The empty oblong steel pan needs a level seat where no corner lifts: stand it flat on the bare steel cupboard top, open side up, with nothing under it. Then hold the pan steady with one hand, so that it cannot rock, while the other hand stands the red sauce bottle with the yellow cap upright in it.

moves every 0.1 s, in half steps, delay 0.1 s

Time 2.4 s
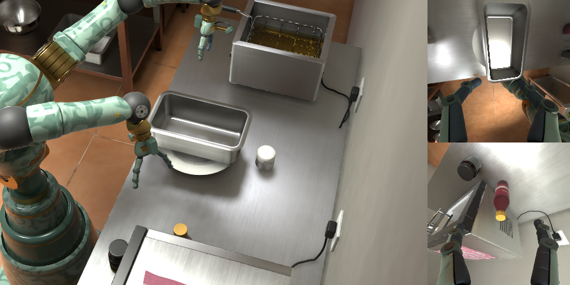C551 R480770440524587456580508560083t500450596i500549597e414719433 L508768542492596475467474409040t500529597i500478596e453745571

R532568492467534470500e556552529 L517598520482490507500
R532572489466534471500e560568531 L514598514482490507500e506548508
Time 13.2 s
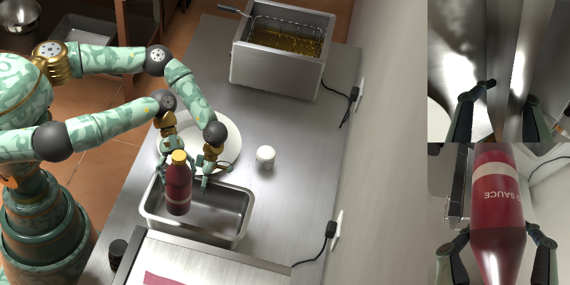C551 R493766439525564428594500533053t500467596i500531597e427735438 L509827472487588454476452416005t500507596i500491596e474766535

Lt500507500i500495500
Lt500503500
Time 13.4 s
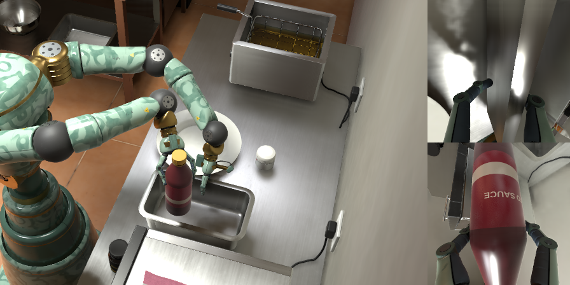C551 R493766439525564428594500533053t500467596i500531597e427735438 L509827472486588454476452416018t500514596i500485596e474766535

L497496500502500499500
L497492500506500498500
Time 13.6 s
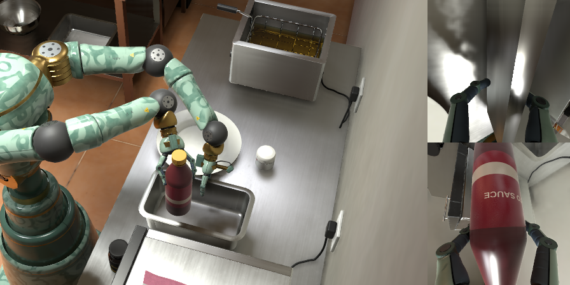C551 R493766439525564428594500533053t500467596i500531597e427735438 L509827472487588454476452416020t500516596i500485596e474766534

L496490498506500498500
L496490498506500498500
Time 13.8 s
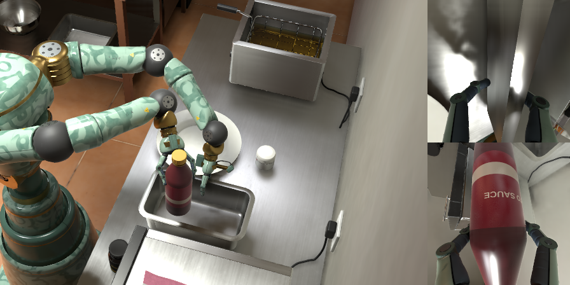C551 R493766439525564428594500533053t500467596i500531597e427735438 L509826472487589456476454415020t500516596i500485596e474765534

L496490498506500498500
hold
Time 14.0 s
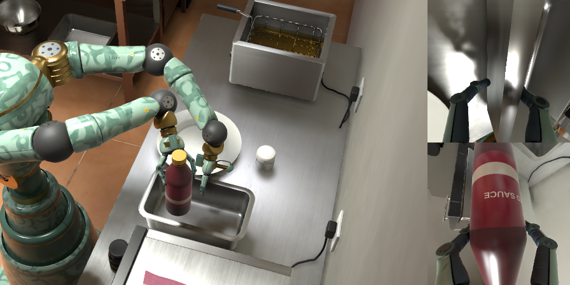C551 R493766439525564428594500533053t500467596i500531597e427735438 L509826472488589457476455414020t500516596i500485596e474764534

hold
L496498501
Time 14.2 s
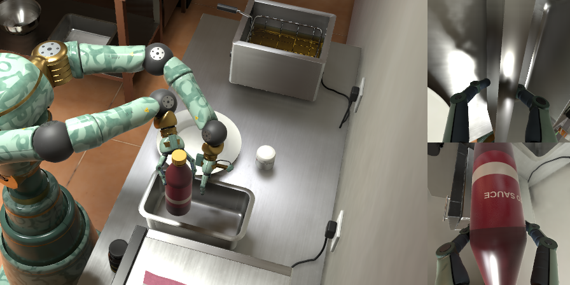C551 R493766439525564428594500533053t500467596i500531597e427735438 L509825472488590458475457413020t500516596i500485596e474764533

hold
R496500501500496500500 Lt500496500i500504500
R495502507500488500500
